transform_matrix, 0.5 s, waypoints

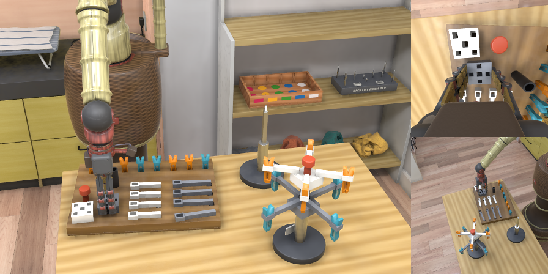R 723 42 57, 0 0 -100, -100 -8 0, 58. Camera 1973 252 1059, -84 5 -54, 6 100 0
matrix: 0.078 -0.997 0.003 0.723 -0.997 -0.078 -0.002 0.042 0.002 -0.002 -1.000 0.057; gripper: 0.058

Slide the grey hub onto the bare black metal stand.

matrix: 0.078 -0.997 0.002 0.722 -0.997 -0.078 -0.002 0.046 0.002 -0.002 -1.000 0.080; gripper: 0.050
